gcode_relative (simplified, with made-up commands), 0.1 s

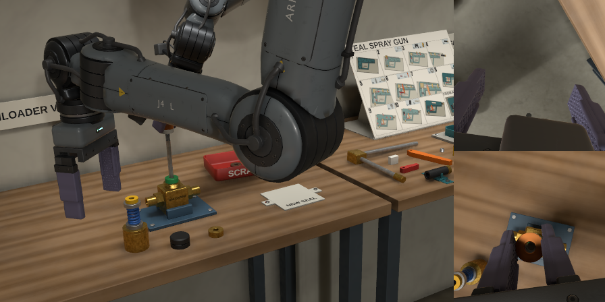R 510 -308 1066, 47 -18 -87, -34 -94 1, 28. L 440 90 1072, 0 0 -100, 0 -100 0, 94. Base. Camera -50 794 1421, 34 -88 -33, -94 -34 -5

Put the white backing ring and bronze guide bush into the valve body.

T1 G91 G1 X-0.1 Y0.0 Z-3.2 A0.0 B0.0 C0.0 S0.8
